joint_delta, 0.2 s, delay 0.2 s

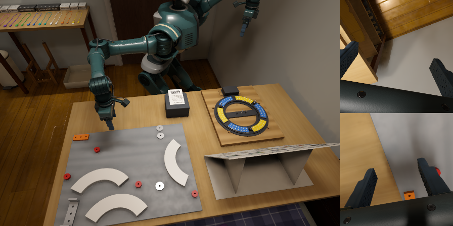R joints 86 140 -81 94 -86 96 -76, 25 -669 120, 0 0 -100, 51 -86 0, 63. L joints 125 40 -97 106 -60 98 -113, 388 150 266, 0 0 -100, 0 100 0, 110. Torso joints 263. Base. Camera 481 -1032 792, -28 59 -76, 90 44 1

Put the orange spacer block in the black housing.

R501487476269477484285500 L501499501498501502499500 T498 B500500500
